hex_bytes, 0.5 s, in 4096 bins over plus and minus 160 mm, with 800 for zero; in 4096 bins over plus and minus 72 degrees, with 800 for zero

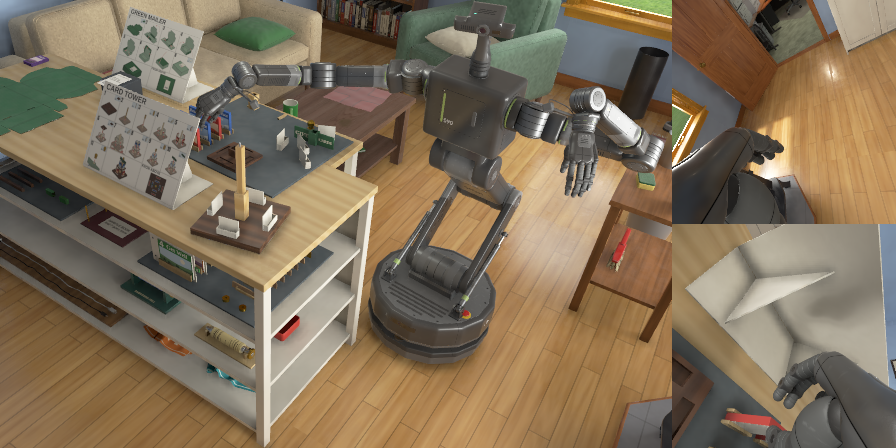R -382 1046 1923, -37 86 34, -68 0 -73, 25, tips 15 27 124, 24 67 125, 6 67 125, -10 40 66, -21 39 60. L 700 889 1429, 0 100 0, 14 0 99, 96, tips 15 12 123, 21 -106 124, 4 -106 125, -13 -107 122, -28 -104 102. Base. Camera 1183, 4 60 80, 100 -7 0

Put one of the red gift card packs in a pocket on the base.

65E8529BE7A478676ABD18008008008008008008008008008008008008008008008048027FE800800800000800800800800800800800800800800800800800800800800800800
